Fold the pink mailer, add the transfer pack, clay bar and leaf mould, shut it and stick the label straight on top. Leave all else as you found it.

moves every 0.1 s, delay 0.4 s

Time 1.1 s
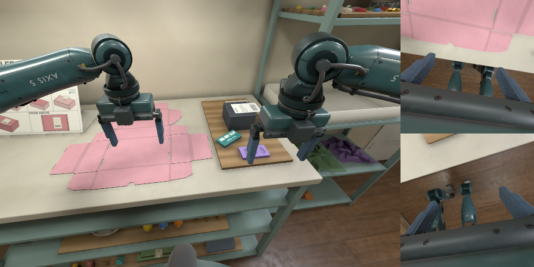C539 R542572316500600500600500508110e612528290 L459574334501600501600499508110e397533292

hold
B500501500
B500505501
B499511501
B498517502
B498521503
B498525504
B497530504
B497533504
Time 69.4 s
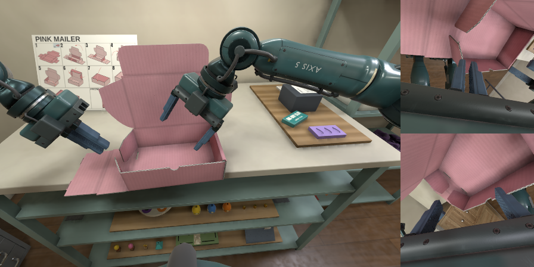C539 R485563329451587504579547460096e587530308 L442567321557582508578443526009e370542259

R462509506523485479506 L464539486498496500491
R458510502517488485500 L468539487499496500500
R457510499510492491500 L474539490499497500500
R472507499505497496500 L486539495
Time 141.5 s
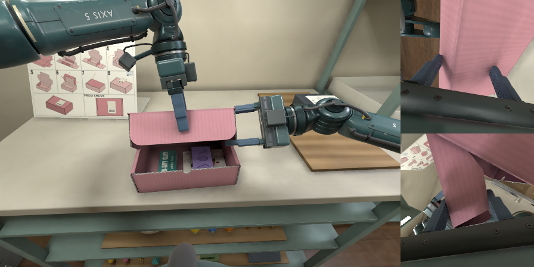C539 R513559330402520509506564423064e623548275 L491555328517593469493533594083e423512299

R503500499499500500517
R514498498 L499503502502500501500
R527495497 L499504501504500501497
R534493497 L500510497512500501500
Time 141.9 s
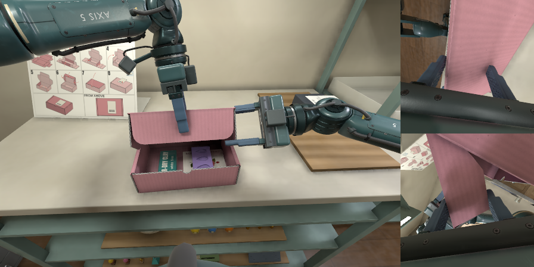C539 R513559330402520509506563423068e623548276 L491556330516596476492525596074e422511298

R533494496499500499486 L500516492519500501500
R524502492494503497500 L500518492521500502500
R515511489488507495474 L500516494518501502497
R509516486485509493500 L500515496515501502500
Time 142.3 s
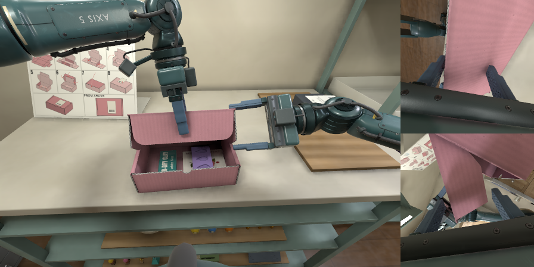C539 R519558329402520509506563422085e626547271 L491557330516596479492523597072e421511298

R508517485484509493478 L500515496513501501500
R506517485484509493500 L500514495509500501500e497494495
R504519485484509493481 L500513495505500500506
R501520484484509493500 L499513494
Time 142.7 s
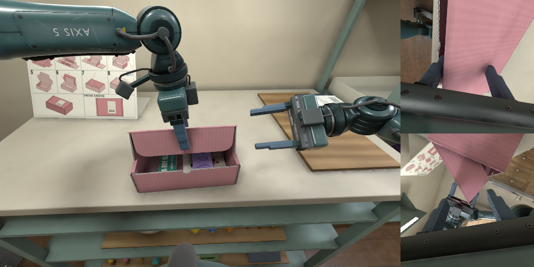C539 R530559326404524512504556417064e630544261 L491563327514599505492496600070e414507294

R498522484484509493481 L499512494498500500518
R496523484483509493500 L499510493496500501500
R495524483483509493480 L500508492494500500518
R495524483484509493500 L501506489490500500500
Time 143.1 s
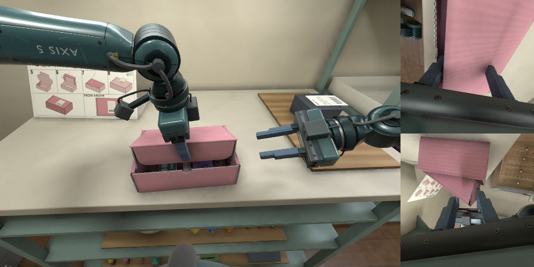C539 R532566320409537517497535407034e632542253 L491568325513597521492480598072e413504291

R495522484485508494500 L501505490488500499500
R497514490490505496500 L501508493490500499500
L500510496
L500510498
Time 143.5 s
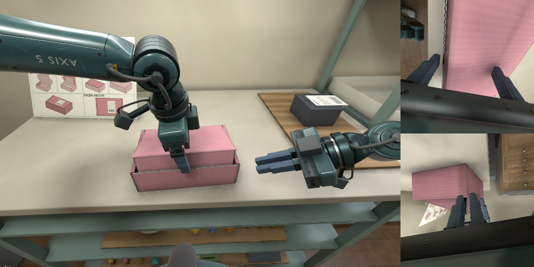C539 R531575312415550518487513402006e632541251 L491571321513598518492483598099e412505292

R500500500500500500500 L500509498
L500506499
R500500500 L500504499
hold
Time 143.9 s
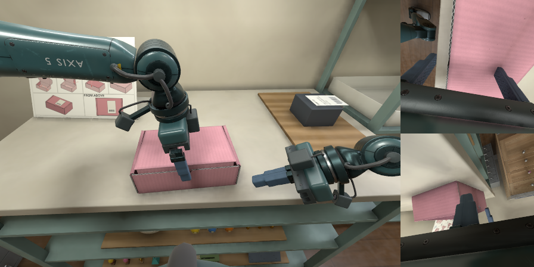C539 R530581308420557517480500402000e632542252 L492573319514599508492494599106e412508293

hold
R487503500 L500502499494500500500
R474505499 L500500499490500500500
R469506499 L500500499488500499500
R472505501e490504532 L500500499489500499500
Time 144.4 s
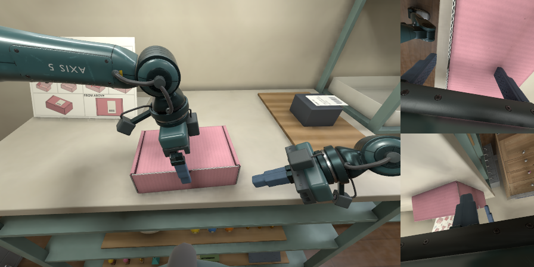C539 R530581308420557517480500402000e632542252 L492575319514599508492493599105e412509294

R481504506e491502525
R491502512500501500500 L500503499495500500500
R500501515 L500504500
R505500517500502500500 L499504502
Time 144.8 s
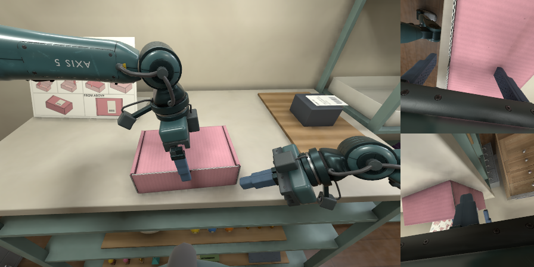C539 R521583308420557517480500402000e630545260 L492574319514599499492502600105e413510295

R508500521500503500500 L499505503498501500500
R510500526500504500500 L499505504
R509501529500504500500 L499505505
R508501532501504500500 L498505506
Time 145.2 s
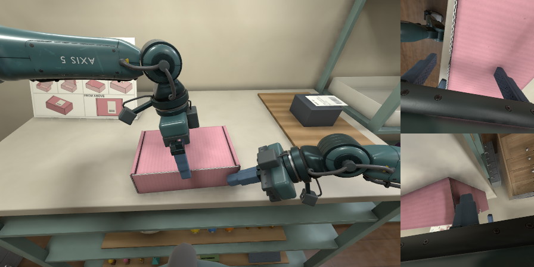C539 R516584311420557517479500402000e627546268 L492573319515599494492507599105e413512296

R506501534501504500500 L498505506
R504501536500505500500 L497505506
R501501537500505500500 L497505505
R497501538500505500500 L496505505
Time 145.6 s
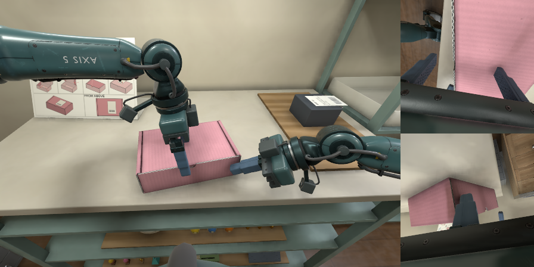C539 R519584320421557520476500403000e627546269 L491573321515599495492506600105e414512296

R493501538500505500500 L495505505
R490501537500505499500 L494504505
R487502536500505499500e482498526 L494504505
R483502534500505500500 L494504505
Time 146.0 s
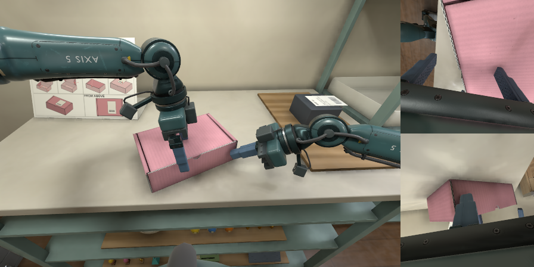C539 R521584334422557525470500405000e624547275 L490573324515599495492506600105e414513296

R482502531500504500500 L494504504
R482501528500504500500 L494504504
R480502526500504500500 L494504503
R480501523500504500500 L494504502
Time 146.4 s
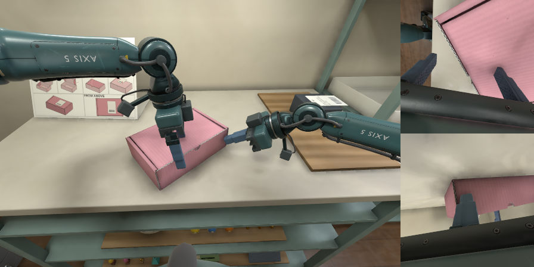C539 R518584348424557530464500407000e618548284 L488573326515599495492506599105e413513296

R481501519500504500500 L494504501
R482500517500503500500 L495504501e498500499
R483500514500503500500 L495504501
R485500511 L496504500
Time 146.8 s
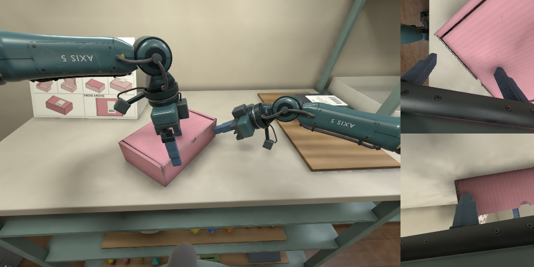C539 R510583360425557534459500409000e610548294 L486573328515599495492506599105e411514296

R490500507
hold
hold
hold
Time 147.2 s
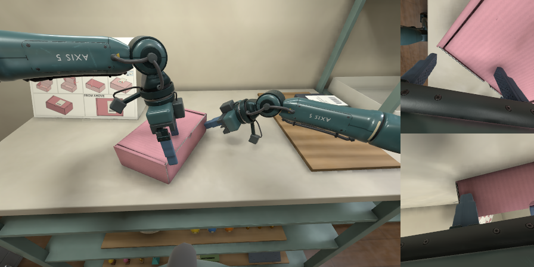C539 R503584367427558537454500411000e602548300 L483573329514599495492507599105e410513295

R508494496 L498490501
R519489493499501501540 L494479505498503500500
R530490495496503502500 L481479514500507500500
R536495497491505505500 L467489522502512501500
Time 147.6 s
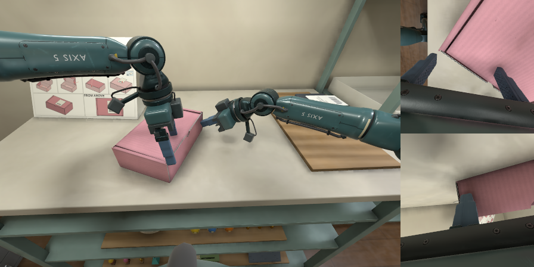C539 R501584369428558538453500411000e600548302 L483573329514599494492507599105e410513294

R539497499488507507500 L457497528502514501500
R541496498487508507500 L455499529503515501500
R542494497487508508500 L455499529503515502500
R543494496487508510500 L456500529503515502500
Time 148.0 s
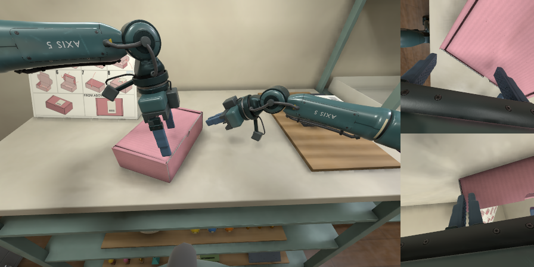C539 R508580367428557538452497412011e605547298 L479567331514599493497507600105e409512294

R545494496487509511500 L457502529503514502500e495504498
R546494495486510511500 L460506527503513501500
R546494495486510512500 L474521517502509501500
R546495495487511512500 L490537507
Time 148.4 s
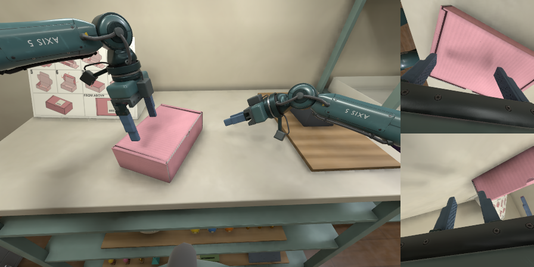C539 R525579366426556536444477421040e614548288 L461566343511599494517504598105e403516292

R548496494487512513500 L504541499501501501500
R548496494487513514500 L511533495
R548496494487514514500 L515519492501497500500
R549496495488514515500 L517507489500493500500
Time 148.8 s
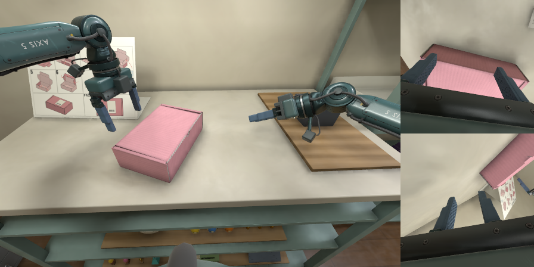C539 R544576364422551536440453436040e622548277 L446570353509600496534501594105e401519292

R549496496489515516500 L520501486500490500500
R550496498490515517500 L523499485500488500500
R550496500491516517500 L525500484500487499500
R549495502493517517500 L526500485500487499500e505492501
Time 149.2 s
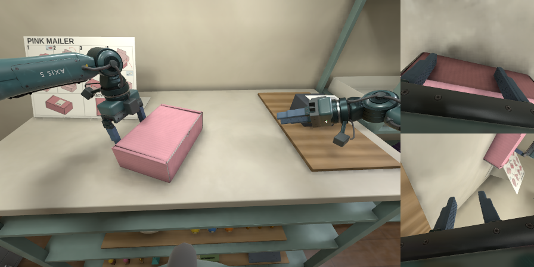C539 R565574362420542543441430459040e628547265 L449583352508600497534500594105e400525293

R549495506494517518500 L526500487500487500500
R549496509496518518500 L525499488500488500500
R548497512498518517500 L522500491500489500500
R546497513499518516500 L518500493500491500500
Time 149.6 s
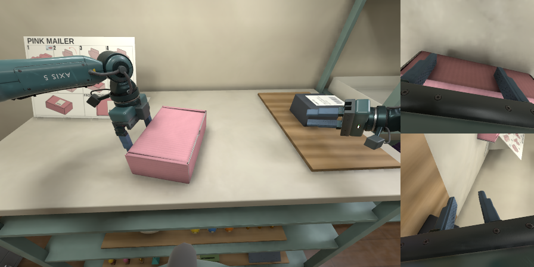C539 R586573360422530555454413482040e631545256 L458584346508600498518500598105e401523293

R545500515500518515500 L511500496
R543502516501518514500 L505500499
R542504515501518512500 L501500500500500499500
R538504512501516510500 L500500500
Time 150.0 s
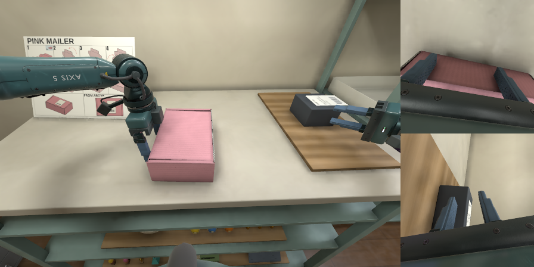C539 R606571363433515572475403497040e632543251 L468584341508600500501500600105e405520294

R524503507501510506500
hold
R501500501500501500500
hold
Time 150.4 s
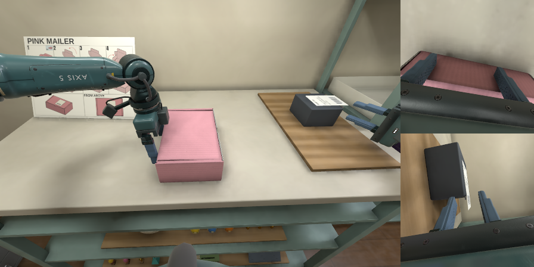C539 R625571370452503587495400500040e632545253 L471584340508600500497500600105e406520295

R499500502500500500494 L499499500500500500497
R495500511 L494491500
R491500522500500500490 L489483500500500500487
R489500527 L490478500
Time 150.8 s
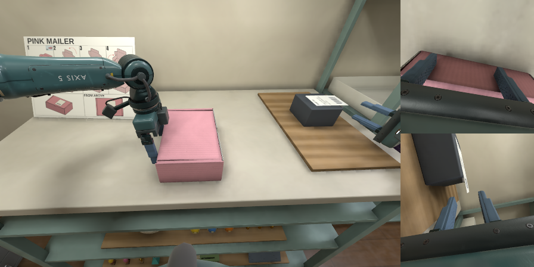C539 R631572371460500591500400500040e632546254 L471584340509600500497500600105e406520295

R489501526500500500472 L493477500500500500482
R494501516 L496476502500500501500
R498499506 L496477504499500502481
R500493500 L496480508499500504500
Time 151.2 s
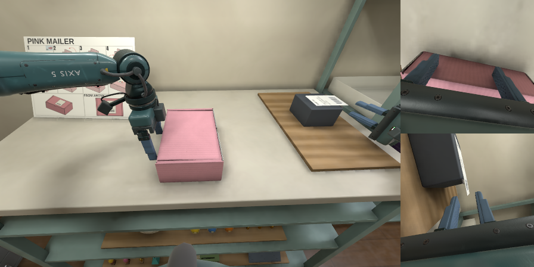C539 R629572376460500591500400500028e631549257 L468580340509600501497500600093e404519293

R500485499 L497482512500500506481
R501478497 L497484516500500508500
R503477495 L497485518500500509481
R504475492 L497486519500500509500
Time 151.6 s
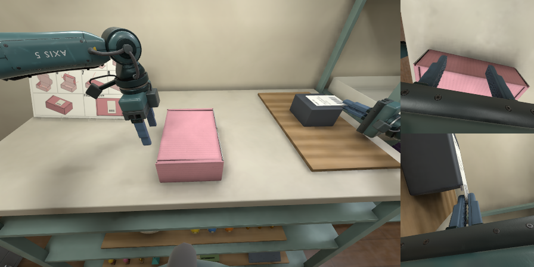C539 R626572383460500591500400500001e628552263 L466570340508600500497500600067e404515292

R501474491 L497487518500500508500
R487482493499500499500 L498492511500500505500
R471492498499499497500 L499497505
R461498500499498496500
